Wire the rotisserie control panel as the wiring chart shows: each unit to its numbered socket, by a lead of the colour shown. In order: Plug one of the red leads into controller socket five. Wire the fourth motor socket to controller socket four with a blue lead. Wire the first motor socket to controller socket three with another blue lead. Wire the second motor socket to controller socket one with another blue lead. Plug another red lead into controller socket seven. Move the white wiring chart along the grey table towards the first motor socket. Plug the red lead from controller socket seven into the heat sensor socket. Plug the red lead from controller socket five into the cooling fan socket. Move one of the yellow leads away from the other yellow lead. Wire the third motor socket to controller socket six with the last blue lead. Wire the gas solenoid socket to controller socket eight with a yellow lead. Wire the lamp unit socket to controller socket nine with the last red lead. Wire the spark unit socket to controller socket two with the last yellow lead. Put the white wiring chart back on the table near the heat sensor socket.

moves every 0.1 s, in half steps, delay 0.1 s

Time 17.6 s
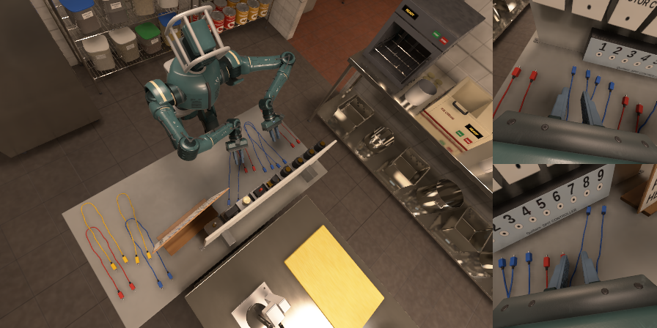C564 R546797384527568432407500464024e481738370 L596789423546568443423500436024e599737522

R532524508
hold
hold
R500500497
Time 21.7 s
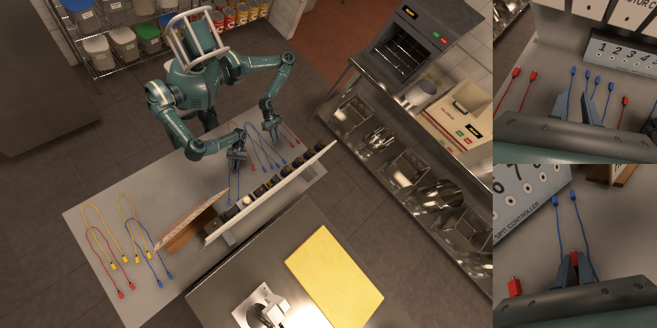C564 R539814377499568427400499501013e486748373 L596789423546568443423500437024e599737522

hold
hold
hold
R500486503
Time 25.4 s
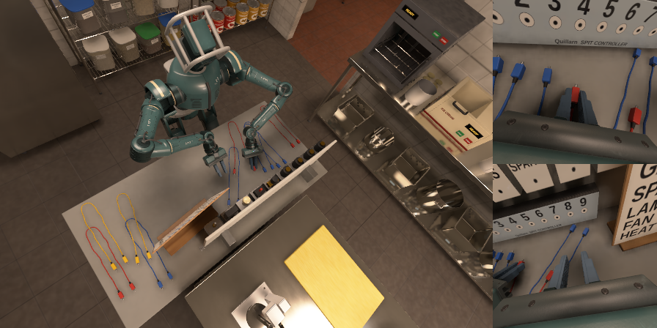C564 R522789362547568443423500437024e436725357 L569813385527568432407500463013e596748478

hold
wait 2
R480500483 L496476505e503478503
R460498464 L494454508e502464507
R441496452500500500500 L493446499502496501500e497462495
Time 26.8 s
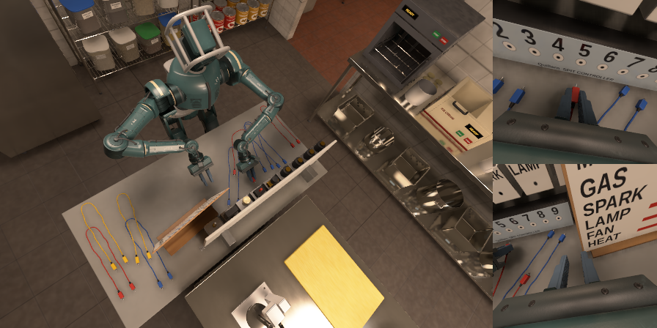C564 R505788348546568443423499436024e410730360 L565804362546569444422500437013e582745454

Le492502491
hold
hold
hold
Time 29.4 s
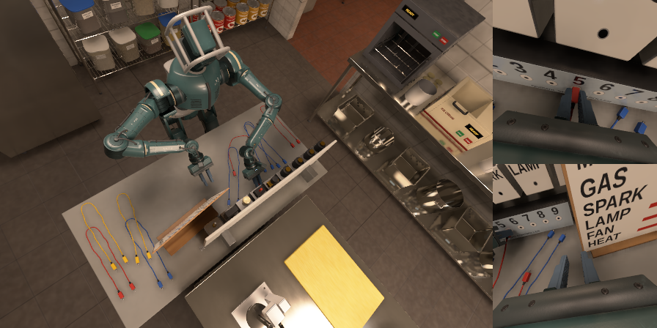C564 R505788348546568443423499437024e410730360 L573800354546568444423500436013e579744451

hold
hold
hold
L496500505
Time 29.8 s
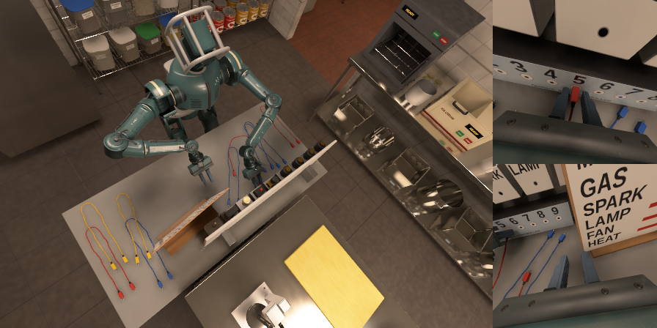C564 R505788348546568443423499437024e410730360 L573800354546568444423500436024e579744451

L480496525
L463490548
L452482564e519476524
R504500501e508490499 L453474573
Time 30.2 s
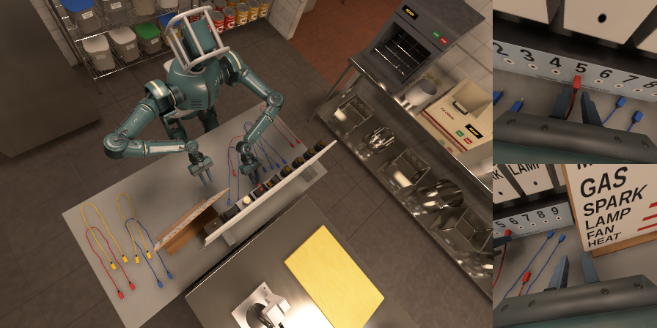C564 R505788348546568443423499437024e410730360 L568799361546568443423500437024e581743453

R527498512500502500500 L471464582500502500500
R555498525 L497460588502504501500
R580502535500504500500 L536476585502510501500
R590500538501506498500e623480490 L567494576500516500500
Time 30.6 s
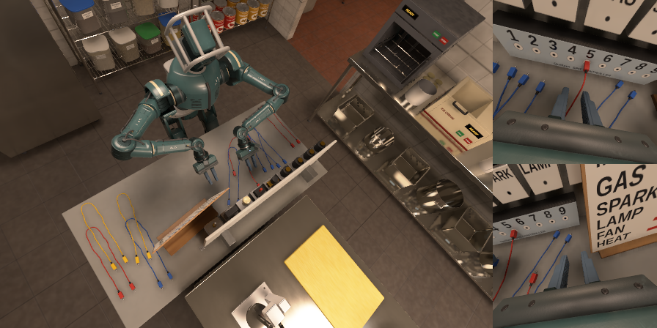C564 R513788351545568443422499437024e418727359 L564792379545568442421500439024e587737462

R595500542503506500500e625480499 L584504572500518500500
R594498544500506500500 L585508570501516498500
R592500542500504500500 L584518559501514498500e528508611
R591500541500504500500 L582534545502514501500e516512591
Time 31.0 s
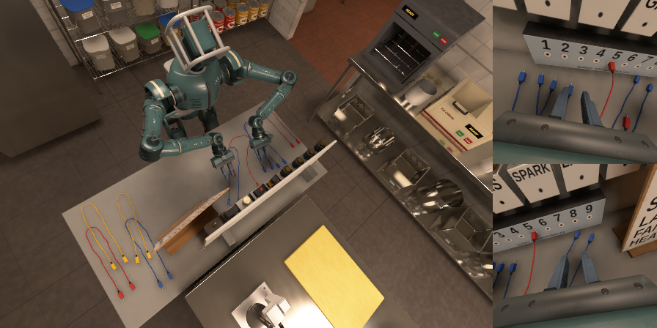C564 R533788360543568441419500441024e444724358 L581793394538568437414500449024e598737486

R579500534500504500500 L567544516
R561498527 L546548494
R531502513501502498500 L523532488
R510500503 L508510494
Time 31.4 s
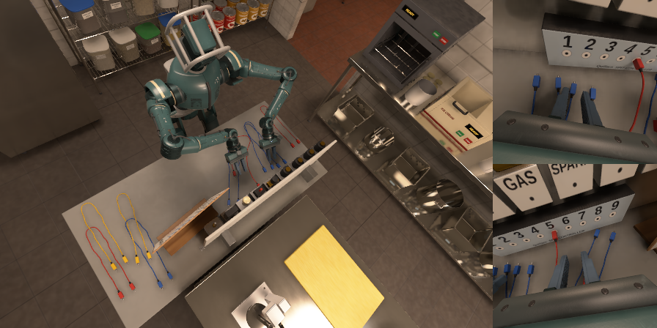C564 R548788367541568440417500444024e465725363 L594802396534569436412500453024e601741498

hold
hold
L506518484498502499500
L511536471
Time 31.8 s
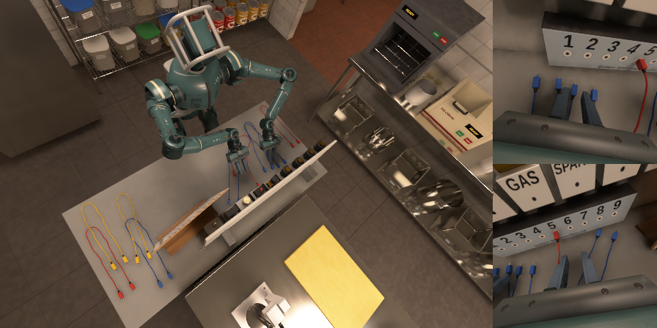C564 R548788367541568440417500444024e465725363 L594802395534568435412500453024e601741498

L512540473
L508532484
L504530493
L501528496
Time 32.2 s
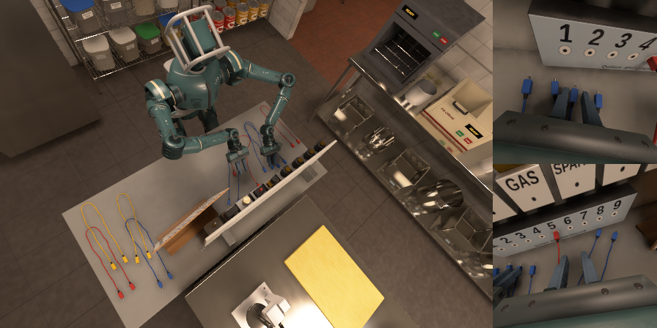C564 R548788367541568440417500444024e465725363 L596810390534568435411500454024e600745493

L501518498
hold
L500500500
L500500500501500498476
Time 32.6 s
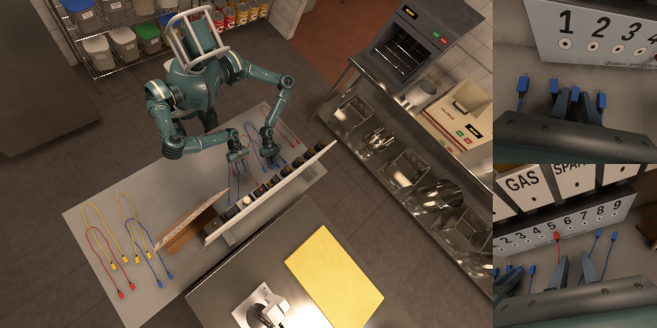C564 R548788367541568440417500444024e465725363 L596813390534568435411500454024e600748492

Le499492494
hold
hold
R500498500
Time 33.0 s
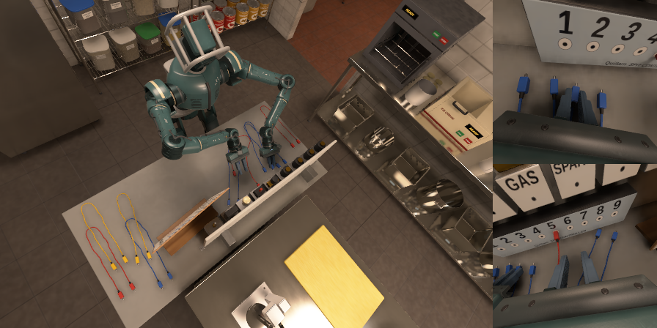C564 R548788367541568440417500444024e465725363 L596813390534568435411501454013e600747491

hold
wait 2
L498476506
L497452513
L507440524
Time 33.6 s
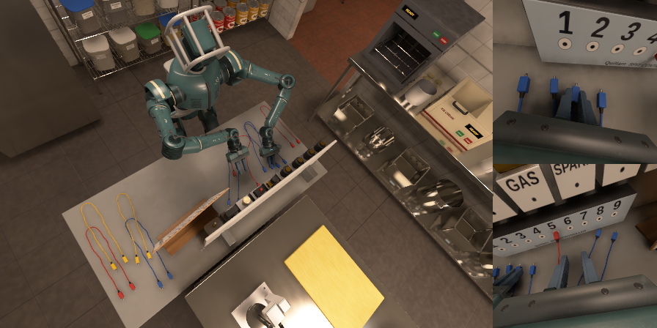C564 R548788367541568440417500444024e465725363 L596810391534568435411501454013e600745493

R505500504 L520446535499498502500
R523504519500502500500 L545458550499494502500e503474565
R545510537500504500500e560504528 L563468562500494500500e499480577
R563514555500504500500e581508543 L572476567502494501500e496488580
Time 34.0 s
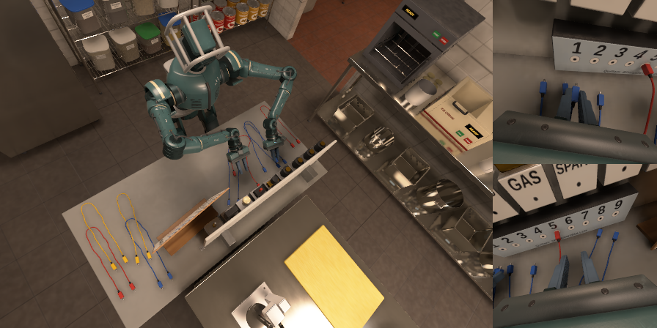C564 R550788368541568440417500444024e467725364 L600800398535568435412500452013e601740502

R573514563500506500500e589516553 L573478568502492501500e490492578
R577514564500506500500e588524560 L575478567500492500500e487496575
R577516564500506500500e583526566 L570478566500492500500e485500571
R575524557500506500500e576532568 L559480557500494500500e485502555
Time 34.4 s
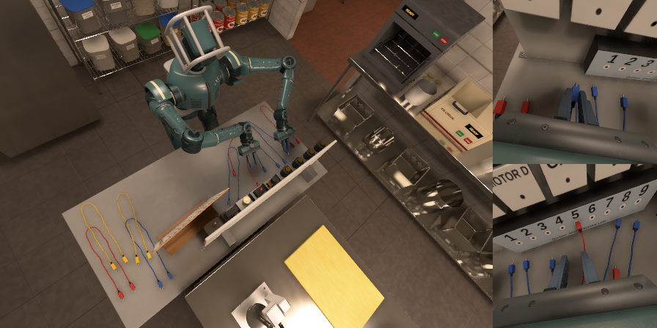C564 R567792382538568437414500448024e489730379 L618795414538568438415500447013e599739523

R570534547500504500500e566542565 L547486544500494500500
R553546523500502500500e546544548 L528492523
R535548505e525536529
R517532496
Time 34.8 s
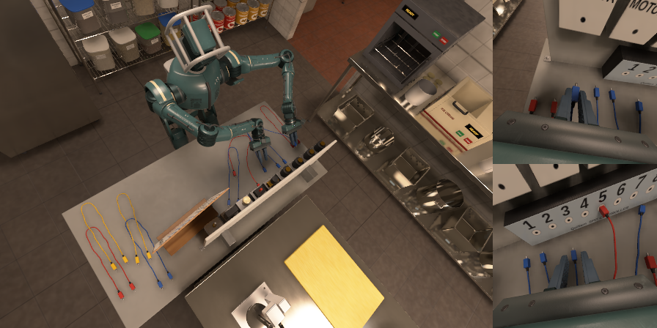C564 R580800390535568436413500451024e500738389 L626792422540568439417499445013e597739528

hold
hold
hold
R508522484
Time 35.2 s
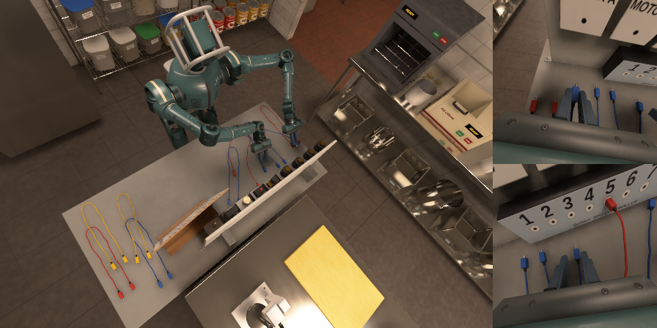C564 R581802390536568436413500451024e500739390 L626792421540568439417499445013e597739528

R514542470500502500500
R513546472 L500500500
R508536484
R506532492
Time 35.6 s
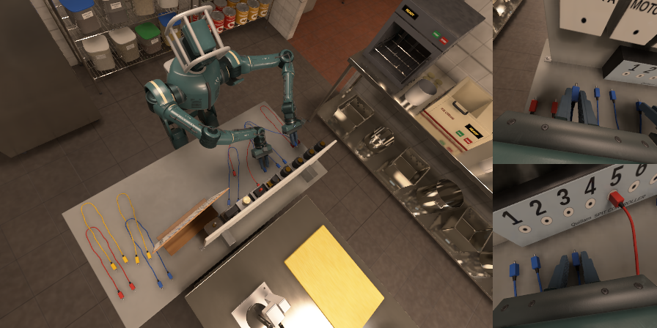C564 R584810385535568436413500452024e501746390 L626792421540568439417499445013e597739528

R504530495
R503518497
R500506500
hold
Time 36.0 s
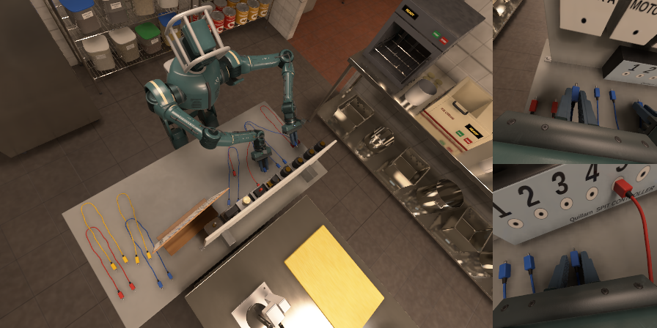C564 R584815384535568436413500451024e501749391 L626792421540568439417499445013e597739528

R498500499500500500476
hold
hold
hold
hold
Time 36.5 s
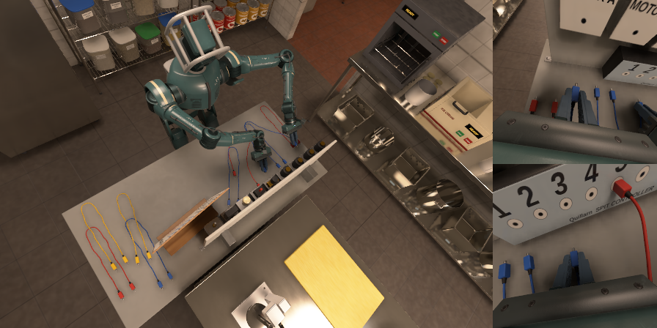C564 R584815384536568436413500451014e501749391 L626792421540568439417499445013e597739528

hold
R498476506e501478498
R493452512
R486440517
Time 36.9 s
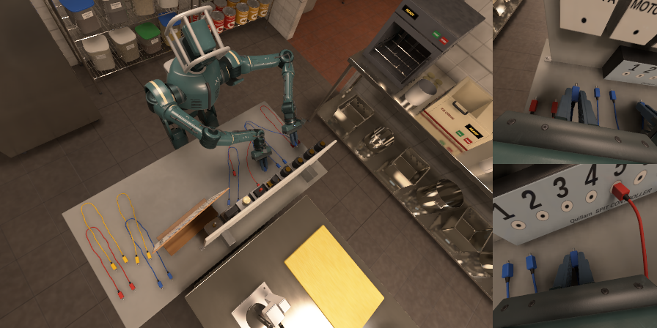C564 R584811385536568436413500451013e501747391 L626792421540568439417499445013e597739528

R475442518 L496496499
R459452512500496500500 L479480493500496500500
R446466502500490500500e460458454 L460458485500494500500
R452492483500480500500e451470446 L444442480501490498500
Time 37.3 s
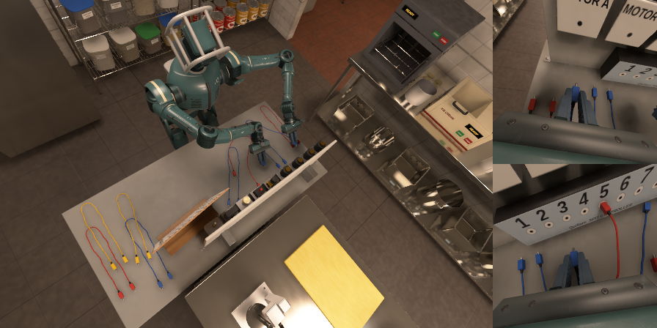C564 R577800388537568437414500449013e498738386 L623789421541568439418499443013e597739528

R467516465500474500500e448486447 L438436477501490498500
R494522441500480500500 L444444480500490500500
R520510426 L457456483500492500500
R533504429500498500500 L476476491
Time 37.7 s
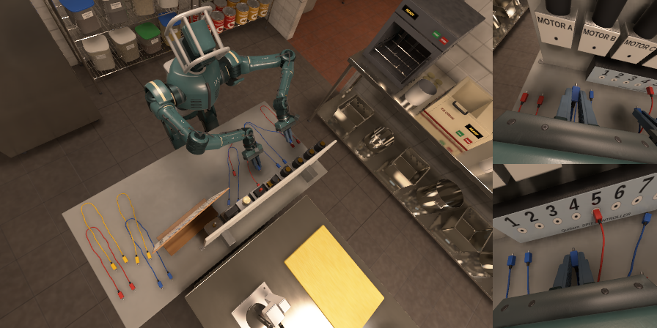C564 R573802379546568443422500437013e488735376 L611777417546568443422500438013e598734523

R530502445
R517500470e502500501 L500500500
hold
hold
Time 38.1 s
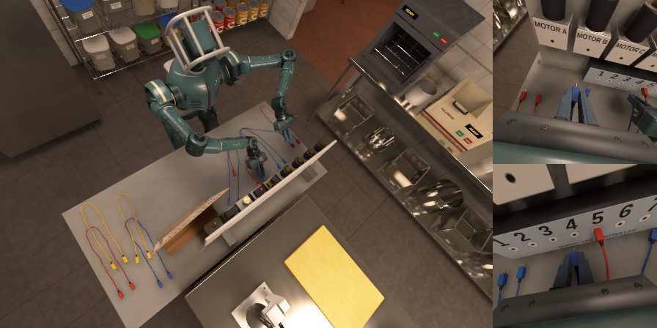C564 R578802369546568443422500437013e487737375 L609775416547568443422500437013e598732520

R500500500
hold
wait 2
R504496485
R509494474
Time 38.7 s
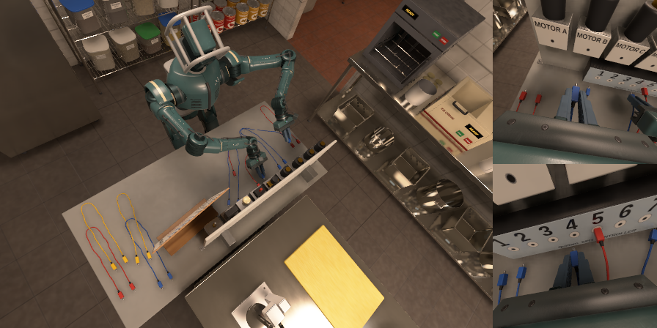C564 R578802369546568443422500437013e487737375 L609775416547568443422500437013e598732520

R511494471
R515498476
R515500479
R515500481
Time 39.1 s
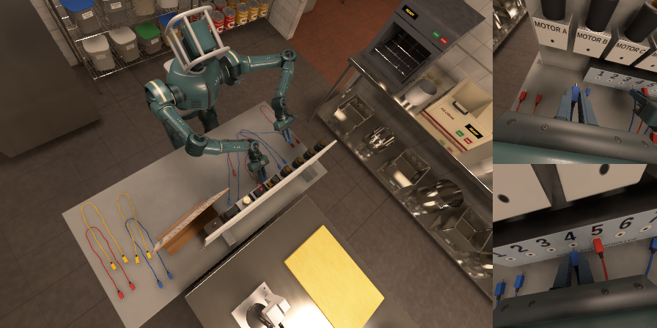C564 R580801364546568443422500437013e487738375 L609775416547568443422500437013e598732520

R517500480
R519500477
R518500478
hold
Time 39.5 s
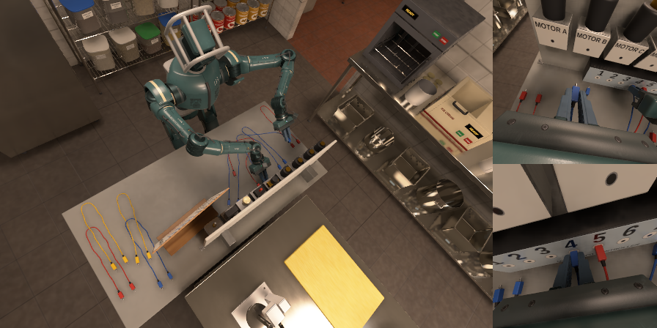C564 R582801361545569444422500437013e488739376 L609775416547568443422500437013e598732520

hold
R506500492
R500500500
R499500502
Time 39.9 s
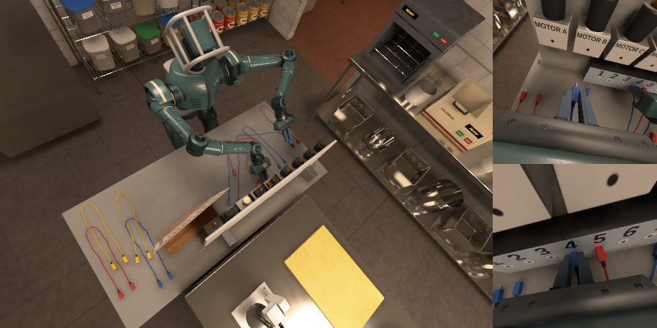C564 R582802361546569444422500437013e488739375 L609775416547568443422500437013e598732520

hold
hold
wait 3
R497500503e503492503
hold
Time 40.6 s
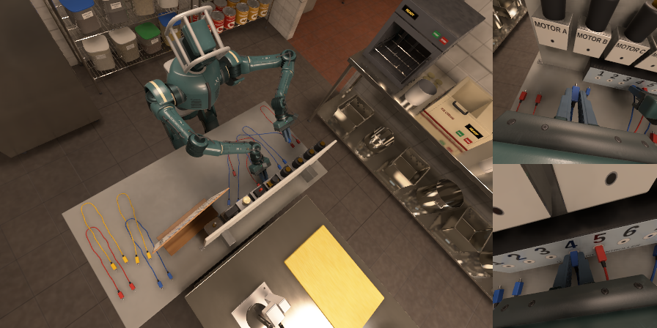C564 R582802361546568443422500437013e487739375 L609775416547568443422500437013e598732520

hold
hold
hold
R497500503500500500511
hold
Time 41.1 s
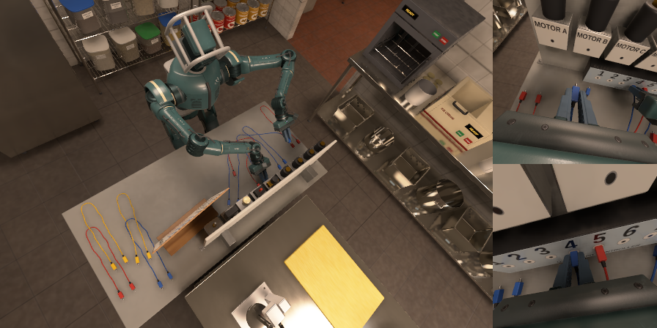C564 R582802361547568443422501437016e488738375 L609775416546568443422500437013e598732520

hold
hold
R490498512
R471492535
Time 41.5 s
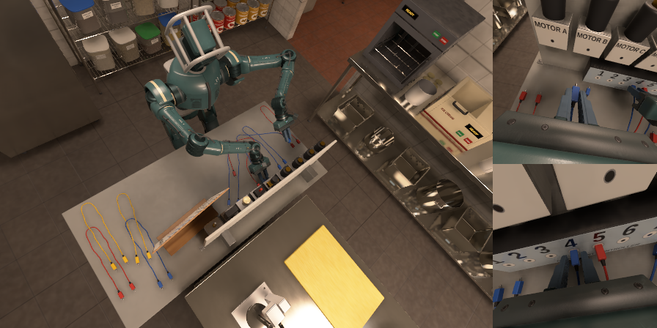C564 R581802362547568443422500437024e488738375 L609775416546568443422500437013e598732520

R454486556
R443480562e479470488
R433470556e470456486 L489500485
R420458543 L471500460
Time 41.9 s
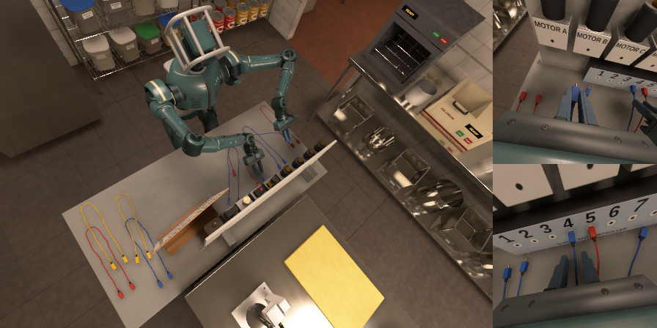C564 R571798373547568443423501437024e484734373 L609775416546568443423500437013e598732520

R411458517 L454500433e505476419
R404472488 L442500416e500472396
R399484468500500503500 L437498409499500502500e492474390
R397490459 L437500409
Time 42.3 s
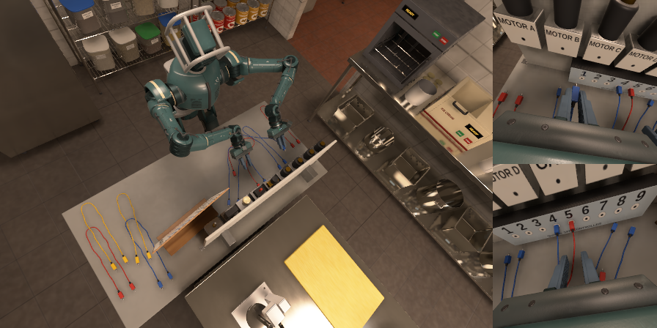C564 R552791375547568443423501437024e472725367 L599775401547568444423501437013e599727505

R396490456e392484465 L437500409
R399492456e388488472 L436500411500500500500
R408492460e396494481 L445500416
R423492468e408500489 L465500427
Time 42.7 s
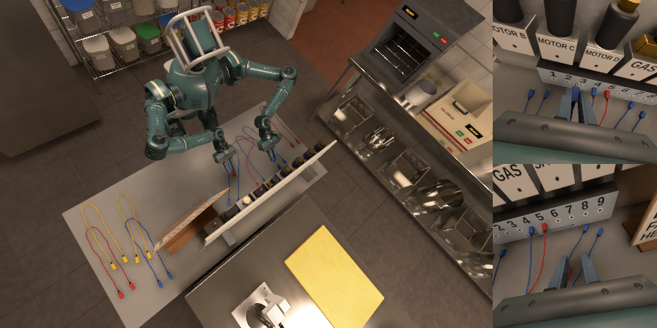C564 R528788365547568443423500437024e444722359 L584775380546568444423500436013e593724476

R448496478e434500495 L484500450
R478498489 L495500478
hold
hold
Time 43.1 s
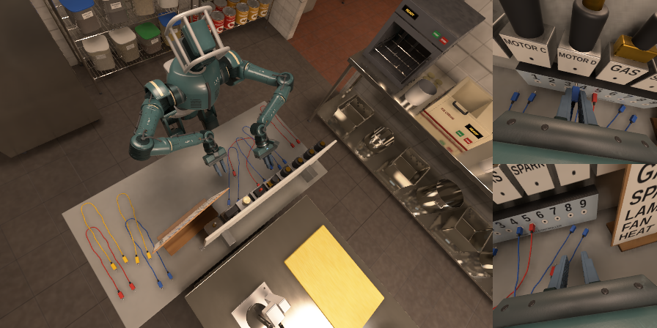C564 R522788362546568444423500437024e436722358 L582775373546568444423500436013e590725470

hold
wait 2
R500500497
hold
hold
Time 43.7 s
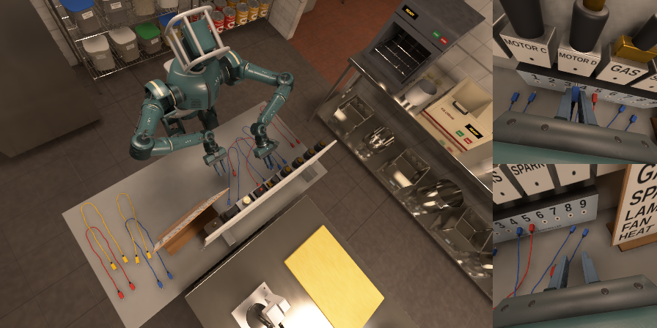C564 R522787362546568443423500437024e436722358 L582775373546568443423500437013e590725470

hold
L511494496
L520488491
L523488488
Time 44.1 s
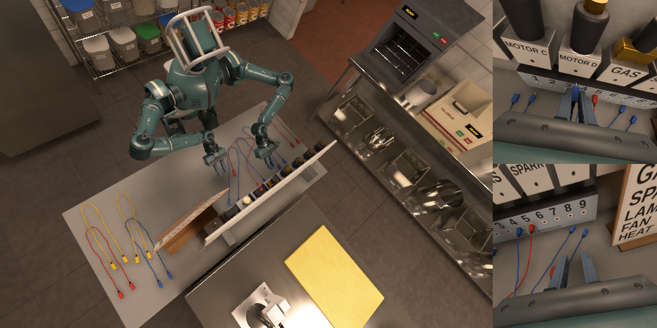C564 R522788362546568443422500437024e436722358 L584774373546568444423500436013e590725471

L521492487
L517496486
L516498484
L513500485
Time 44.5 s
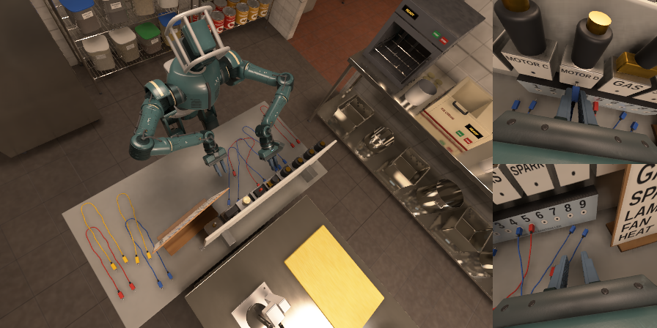C564 R522788362546568443422500437024e436722358 L588773370546568443423500437013e590725470

L516500484
L519500480
L522500477
L518502481
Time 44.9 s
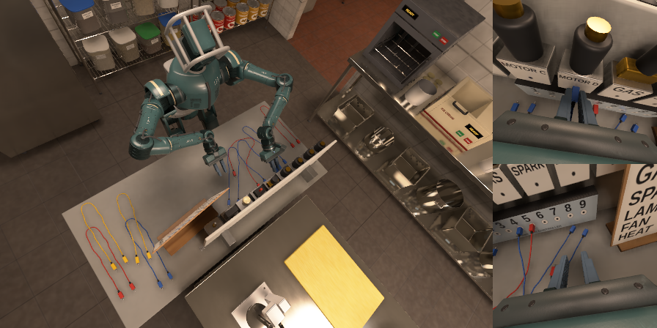C564 R521787362546568443422500437024e436722358 L589773368545570444423500437013e589726469

hold
hold
L508500494e500494503
L502500501e502492507
